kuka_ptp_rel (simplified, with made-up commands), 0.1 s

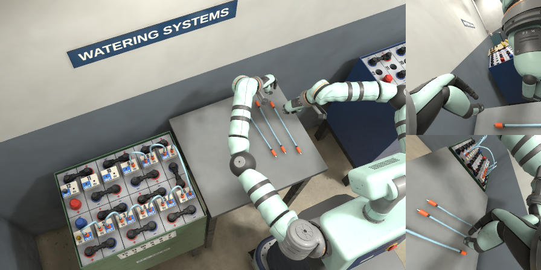R joints 98 49 -74 96 106 -72 18, 540 -41 1019, 15 -22 -96, 37 92 -15, 0, tips 13 30 103, 13 49 104, 6 37 62. L joints 89 30 -49 48 132 -74 -10, 644 -8 1058, -12 -37 -92, -47 84 -28, 5, tips 13 -27 104, 13 -52 106, 5 -37 62. Torso joints 229. Base. Camera -15 630 2394, 39 -20 -90, -41 -91 2

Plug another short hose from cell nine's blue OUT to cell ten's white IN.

R: PTP_REL {A1 -1.26, A2 -1.49, A3 0.73, A4 -2.70, A5 3.75, A6 -0.27, A7 -2.98}
R: GRIP(4.6)
L: PTP_REL {A1 -0.30, A2 -0.54, A3 -0.40, A4 -0.24, A5 -1.93, A6 0.22, A7 -3.10}
L: GRIP(4.7)
